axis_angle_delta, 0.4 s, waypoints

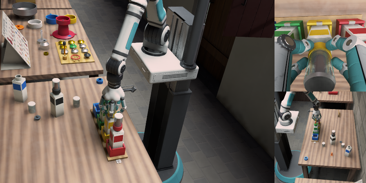R 373 281 186, 0 0 -100, 83 56 0, 43, tips 0 -32 146, 29 -10 146, 17 24 146, -17 23 146, -28 -9 146. Base. Camera 737 1358 1093, -34 -75 -56, -94 34 11

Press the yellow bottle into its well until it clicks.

position: 0.0 0.0 -0.4; rotation: 0.58 -0.71 0.40 0.2; gripper: 4.6; thumb: 0.0 0.0 0.0; index: 0.1 0.1 0.1; middle: 0.0 0.1 0.1; ring: -0.1 0.2 0.1; little: 0.0 -0.1 0.1
base: 0.0 0.0 0.0
